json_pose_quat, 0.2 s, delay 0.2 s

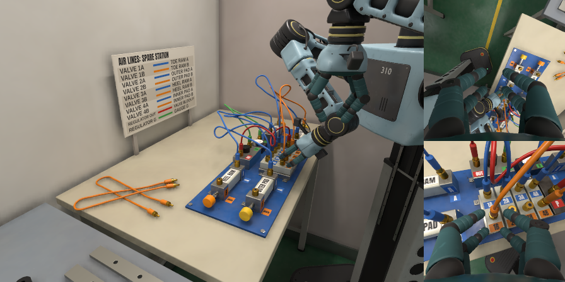R 313 -72 84, 40 -53 -75, -76 -64 5, 29, tips 18 -22 130, 19 22 131, -19 18 131, -19 -17 130. L 347 201 330, 0 0 -100, 96 -28 0, 26, tips 18 21 131, 19 -21 131, -19 -21 131, -19 21 131. Base. Camera 627 688 495, -6 -91 -40, -100 8 -2
{"right": {"position": [0.313, -0.072, 0.084], "rotation": [0.170, 0.852, -0.385, 0.311], "gripper": 0.029, "thumb": [0.018, -0.022, 0.130], "index": [0.019, 0.022, 0.131], "middle": [-0.019, 0.018, 0.131], "ring": [-0.019, -0.017, 0.130]}, "left": {"position": [0.347, 0.201, 0.330], "rotation": [0.001, -0.799, -0.602, 0.001], "gripper": 0.026, "thumb": [0.018, 0.021, 0.131], "index": [0.019, -0.021, 0.131], "middle": [-0.019, -0.021, 0.131], "ring": [-0.019, 0.021, 0.131]}, "base": [0.000, 0.000, 0.000]}

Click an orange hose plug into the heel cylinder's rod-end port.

{"right": {"position": [0.282, -0.031, 0.165], "rotation": [0.147, 0.844, -0.464, 0.225], "gripper": 0.026, "thumb": [0.019, -0.021, 0.131], "index": [0.019, 0.021, 0.131], "middle": [-0.019, 0.020, 0.131], "ring": [-0.019, -0.021, 0.130]}, "left": {"position": [0.347, 0.202, 0.330], "index": [0.019, -0.022, 0.131], "middle": [-0.019, -0.020, 0.131]}}
